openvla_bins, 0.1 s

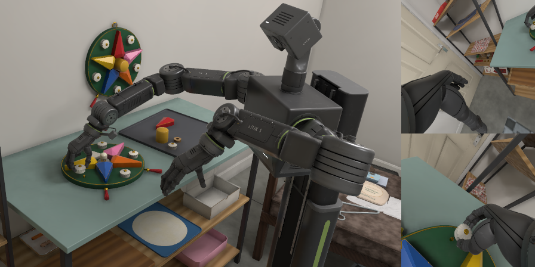R -409 112 1431, -10 89 44, -80 19 -57, 30, tips 14 18 104, 20 60 106, 5 60 105, -9 35 47, -18 35 43. L -41 128 1032, -10 89 44, 95 -5 31, 81, tips 13 10 103, 18 -89 104, 3 -90 105, -11 -90 102, -24 -88 86. Base. Camera 831, 10 -89 -44

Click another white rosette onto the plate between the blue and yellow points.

128 128 128 128 128 128 48 128 128 128 128 128 128 128 128 128 128 128 128 128 128 128 128 128 128 128 128 128 255 128 128 128 128 128 128 128 128 128 128 128 128 128 128 128 128 128 128
